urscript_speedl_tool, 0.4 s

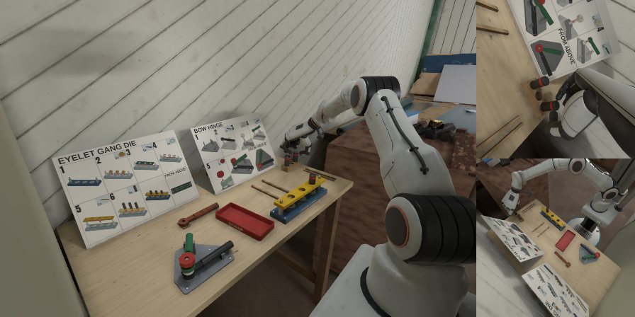R 289 481 1164, 13 93 33, -93 0 38, 18, tips 24 39 154, 24 94 157, 9 62 105, -14 57 94, -30 56 84. Base. Camera 546, -1 39 92, 100 2 0

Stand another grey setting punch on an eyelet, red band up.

speedl(in_tool([0.007, 0.000, 0.019, 0.00, -0.01, 0.01]), a=5)
rq_move(230)
set_thumb([0.002, 0.009, -0.001])
set_index([0.001, -0.008, -0.003])
set_middle([0.000, 0.000, 0.000])
set_ring([0.000, 0.000, 0.000])
set_little([0.000, 0.000, 0.000])
set_base([0.000, 0.000, 0.000])
